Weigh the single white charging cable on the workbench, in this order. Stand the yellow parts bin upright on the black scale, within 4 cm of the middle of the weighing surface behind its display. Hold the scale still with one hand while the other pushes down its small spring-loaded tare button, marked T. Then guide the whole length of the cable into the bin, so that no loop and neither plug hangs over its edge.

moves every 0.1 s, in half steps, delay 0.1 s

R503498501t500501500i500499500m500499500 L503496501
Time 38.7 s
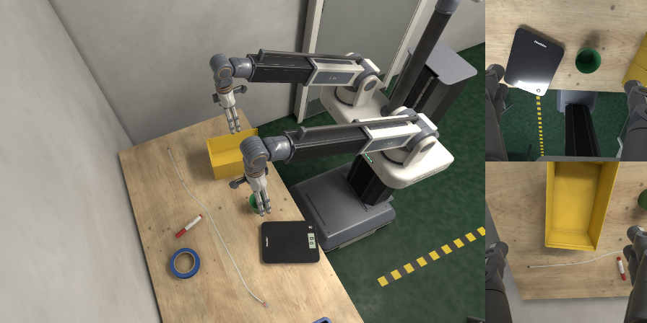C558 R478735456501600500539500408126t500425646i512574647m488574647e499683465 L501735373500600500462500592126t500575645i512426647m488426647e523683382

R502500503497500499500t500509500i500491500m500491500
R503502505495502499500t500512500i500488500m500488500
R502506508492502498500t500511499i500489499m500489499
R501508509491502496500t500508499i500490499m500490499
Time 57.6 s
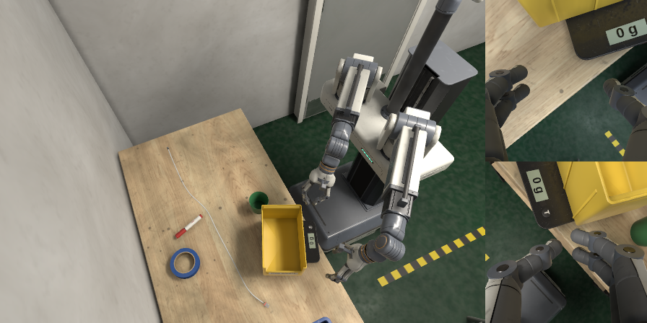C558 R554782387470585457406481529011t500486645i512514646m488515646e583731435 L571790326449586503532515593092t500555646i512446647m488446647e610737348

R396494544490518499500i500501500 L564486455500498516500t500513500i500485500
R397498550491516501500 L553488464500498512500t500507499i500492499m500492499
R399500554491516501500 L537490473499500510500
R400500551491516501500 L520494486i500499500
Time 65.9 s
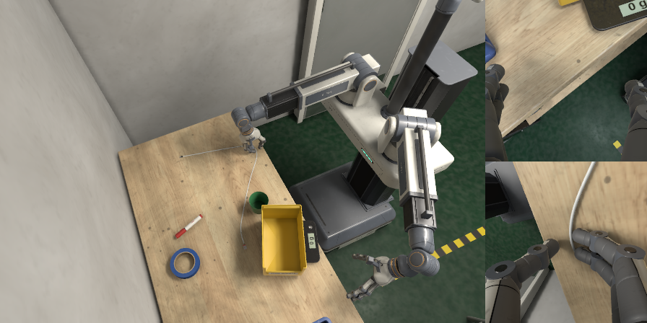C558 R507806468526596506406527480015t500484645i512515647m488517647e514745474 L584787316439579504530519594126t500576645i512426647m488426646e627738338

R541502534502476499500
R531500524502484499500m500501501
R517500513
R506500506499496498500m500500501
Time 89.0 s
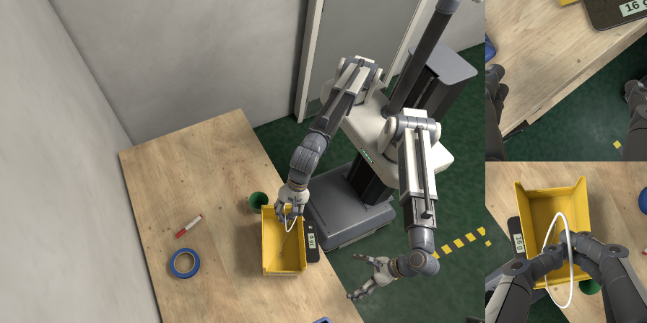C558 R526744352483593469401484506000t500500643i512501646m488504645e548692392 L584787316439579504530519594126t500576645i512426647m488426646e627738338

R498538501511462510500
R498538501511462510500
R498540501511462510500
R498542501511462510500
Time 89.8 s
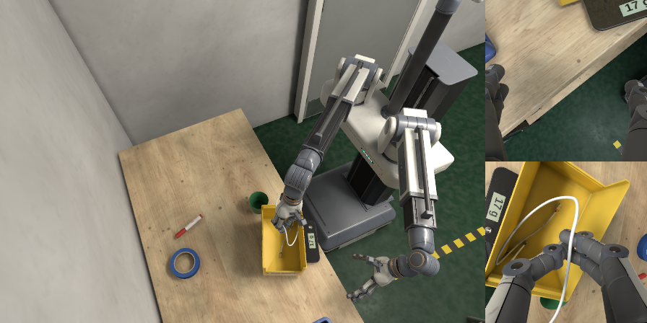C558 R525763351487596476416476452000t500500643i512501646m488504645e545707389 L584787316439579504530519594126t500576645i512426647m488426646e627738338

R501588502508482502500
R499580503507490500500
R501570502504494500500
R501564502503496498500
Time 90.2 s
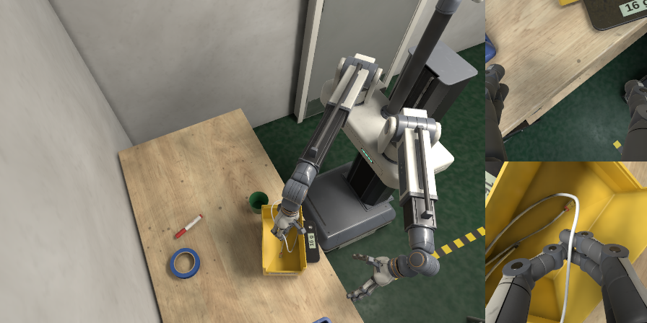C558 R525781352488597480422478441000t500500643i512501646m488504645e544722386 L584787316439579504530519594126t500576645i512426647m488426646e627738338

R501556502503496498500
R499544503
R499526503502498499500
hold
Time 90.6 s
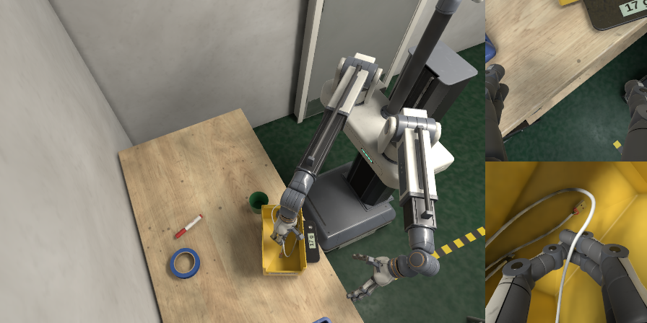C558 R525792352490598482423481439000t500500643i512501646m488504645e543732385 L584787316439579504530519594126t500576645i512426647m488426646e627738338

hold
hold
hold
R501496502
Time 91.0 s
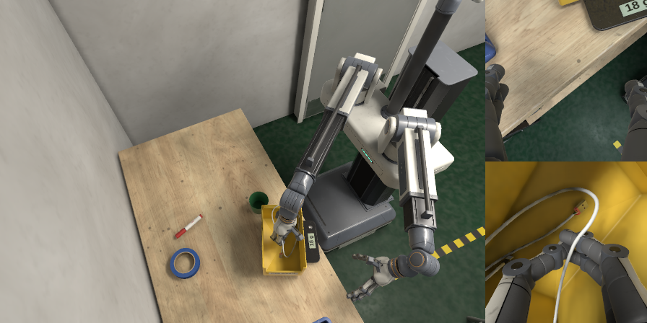C558 R525793352490598482424481438000t500500643i512501646m488504645e543733385 L584787316439579504530519594126t500576645i512426647m488426646e628738338

R500496500
hold
hold
hold
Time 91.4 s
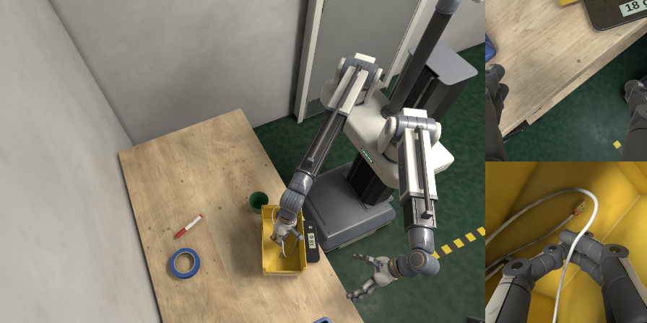C558 R525793351490598482424481438000t500500643i512501646m488504645e543733385 L584787316439579504530519594126t500576645i512426647m488426646e628738338

hold
hold
hold
hold
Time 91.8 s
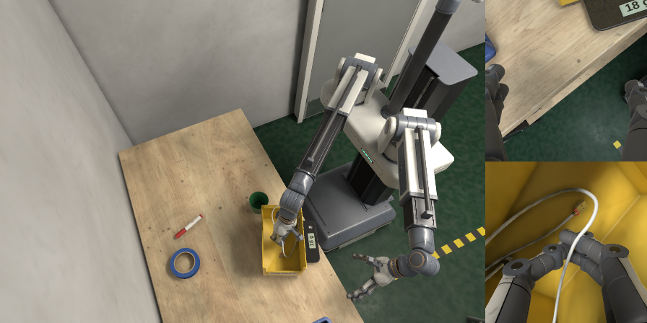C558 R525793351490598482424481438000t500500643i512501646m488504645e543733385 L584787316439579504530519594126t500576645i512426647m488426646e628738338

hold
hold
R500500488493502504500
R496502474487504506500
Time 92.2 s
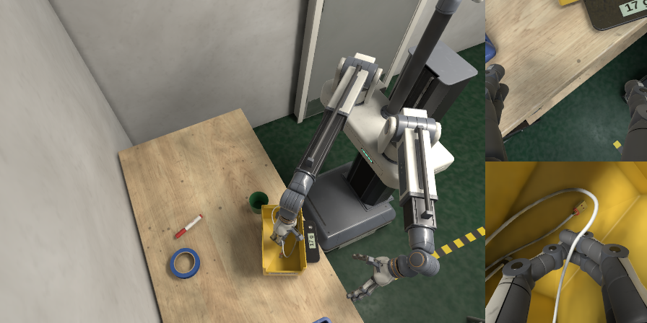C558 R525793351490598482424481439000t500500643i512501646m488504645e543733385 L584787316439579504530519594126t500576645i512426647m488426646e628738338

R495504465484504508500
R493504465482506509500
R493502469484504508500
R496500477487504506500
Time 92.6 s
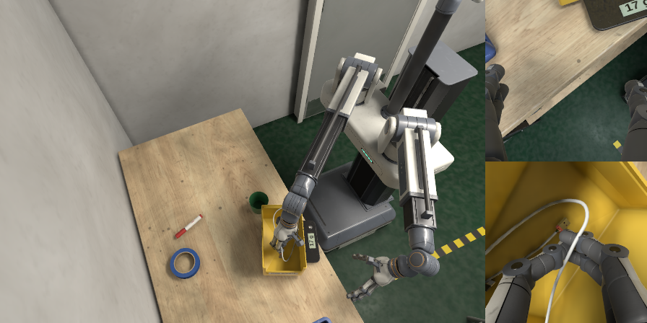C558 R524794343484594471423470444000t500500643i512501646m488504645e545735384 L584787316439579504530519594126t500576645i512426647m488426646e627738338

R497500488492502502500
R501498497
hold
hold
hold
